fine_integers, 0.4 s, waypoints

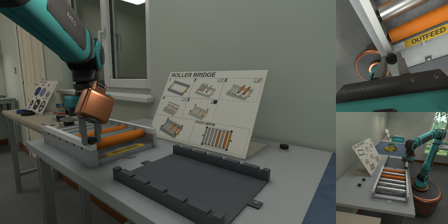R 461 213 78, 1 0 -100, 88 -48 1, 25. Camera 14 -207 248, 91 39 -16, 39 -92 -1
46082,21296,7806,27020,15952,84,2505

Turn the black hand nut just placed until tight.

46097,21273,7799,27750,14651,55,46
